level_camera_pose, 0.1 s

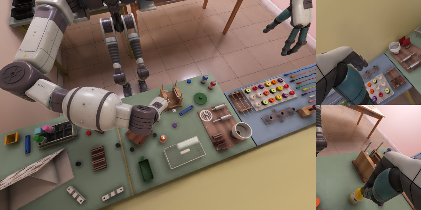R -1 672 266, 1 100 1, 58 -1 82, 0, tips 21 48 153, 26 62 154, 9 55 86. L 524 441 523, 0 100 0, -27 0 96, 119, tips 22 14 152, 30 -130 154, 6 -130 154. Base. Camera 767, 0 91 42, 100 0 0
R500668316501600501558499582000t500500500i500500500m500500500 L631610381500600500473500596119t500500500i500500500m500500500 B500500500

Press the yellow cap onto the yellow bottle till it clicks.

R499669316500600500558500582000t502515495i502485494m500500497 L631611380500600500473500596119
